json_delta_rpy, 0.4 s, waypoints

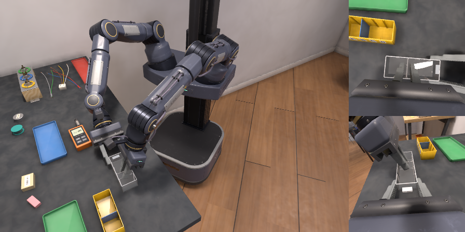R 719 64 21, 45 73 -52, 85 -53 0, 51. L 757 129 25, 33 -21 -92, -53 -85 0, 15. Camera 1098 510 704, -66 -36 -66, -48 88 0

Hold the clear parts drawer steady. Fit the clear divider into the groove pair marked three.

{"right": {"position": {"x": -0.6, "y": -0.7, "z": -1.0}, "grip": 0.78}, "left": {"position": {"x": -0.3, "y": -0.7, "z": 6.0}, "rotation": {"roll": 0.0, "pitch": -0.1, "yaw": 0.0}}}
